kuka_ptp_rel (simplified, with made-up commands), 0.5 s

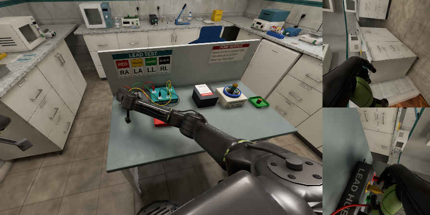R joints 54 12 -57 68 -3 -50 -12, 712 -100 60, 65 -55 -52, 63 77 -2, 15, tips 17 26 107, 17 68 108, 6 43 73, -10 40 62, -21 40 58. L joints 79 65 -76 119 -146 87 -159, 516 375 202, 18 68 -71, -97 25 0, 47, tips 15 -4 123, 15 -89 124, 6 -43 74, -10 -40 66, -22 -39 59. Torso joints 446. Base. Camera 97 -32 557, 63 -30 -71, -42 -91 0

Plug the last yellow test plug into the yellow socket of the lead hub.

R: PTP_REL {A1 -0.38, A2 1.31, A3 0.33, A4 6.14, A5 0.70, A6 -4.82, A7 -0.68}
R: GRIP(14.4)
R: SET_thumb({thumb_x 0.4, thumb_y 1.1, thumb_z -0.3})
R: SET_ring({ring_x 0.0, ring_y -0.1, ring_z 2.9})
L: PTP_REL {A1 0.00, A2 0.03, A3 0.01, A4 0.05, A5 0.01, A6 0.02, A7 0.01}
L: GRIP(47.2)
